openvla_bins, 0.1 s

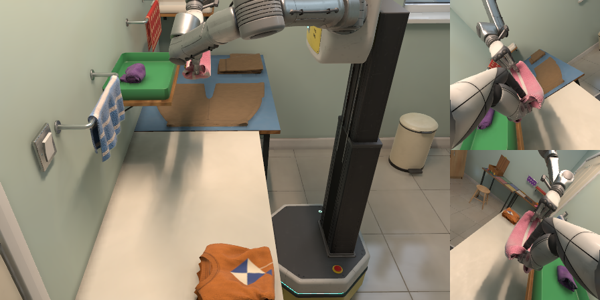R -100 -388 1518, 1 90 43, 1 43 -90, 0, tips 17 40 134, 17 62 134, 7 48 68, -11 46 60. L -97 -280 1363, 1 72 69, 1 69 -72, 0, tips 17 -41 133, 17 -62 134, 7 -48 68, -11 -47 60. Base. Camera 984, -1 -82 -57

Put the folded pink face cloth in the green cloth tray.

119 126 128 128 128 128 0 128 128 128 128 128 128 128 128 128 128 128 128 119 125 128 128 128 128 0 128 129 128 128 128 128 128 128 128 128 128 128 128 128 128
